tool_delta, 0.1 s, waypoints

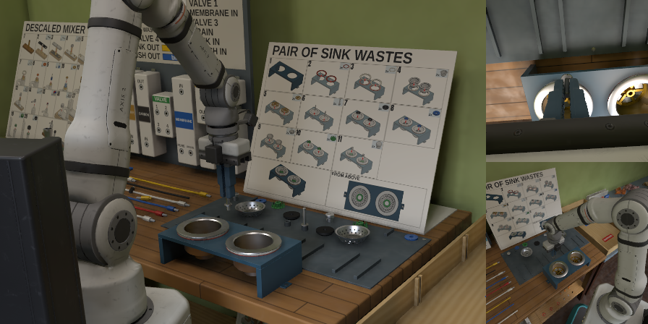R -58 484 1368, 1 100 1, 77 -1 -63, 7. Camera 618, -1 29 96, 100 5 0

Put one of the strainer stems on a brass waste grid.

R444494509500500500498
